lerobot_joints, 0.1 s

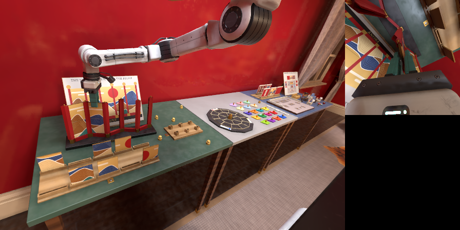R joints -1 69 -97 91 69 -85 28, 750 374 205, 0 0 -100, -91 41 0, 16. Torso joints 600. Base. Camera -22 456 570, 72 -51 -47, -52 -85 13
{"j1.pos": -0.8, "j2.pos": 69.0, "j3.pos": -96.5, "j4.pos": 91.2, "j5.pos": 68.8, "j6.pos": -84.5, "j7.pos": 28.1, "grip.pos": 17, "t1.pos": 599.8, "forward.pos": 0.0, "left.pos": 0.0, "turn_left.pos": 0.0}

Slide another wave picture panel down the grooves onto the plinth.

{"j1.pos": -0.2, "j2.pos": 70.4, "j3.pos": -95.0, "j4.pos": 93.3, "j5.pos": 70.1, "j6.pos": -86.6, "j7.pos": 29.0, "grip.pos": 17, "t1.pos": 599.9, "forward.pos": 0.1, "left.pos": -0.1, "turn_left.pos": 0.0}
